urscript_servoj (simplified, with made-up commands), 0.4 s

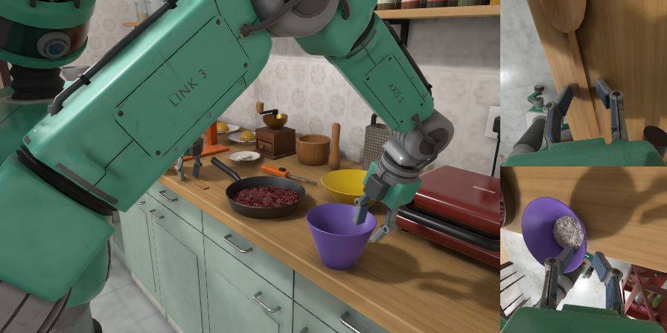R joints 134 -12 10 82 27 -53 -14, 552 -56 113, -9 33 -94, 21 -92 -35, 34. L joints 144 99 33 117 -106 -97 131, 329 592 16, -7 16 -98, 95 33 -1, 40. Torso joints 293. Base. Camera 140 -589 469, 30 89 -34, 94 -33 -2
right: servoj([2.3381, -0.2112, 0.1812, 1.4348, 0.4690, -0.9231, -0.2419])
right: rq_move(180)
left: servoj([2.5060, 1.7321, 0.5818, 2.0495, -1.8430, -1.6989, 2.2801])
left: rq_move(167)
set_torso([0.293])
set_base([0.000, 0.000, 0.0000])

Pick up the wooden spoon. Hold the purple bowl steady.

right: servoj([2.3042, -0.1965, 0.2173, 1.4408, 0.4276, -0.8710, -0.2167])
left: servoj([2.5034, 1.7349, 0.5784, 2.0515, -1.8490, -1.6922, 2.2809])
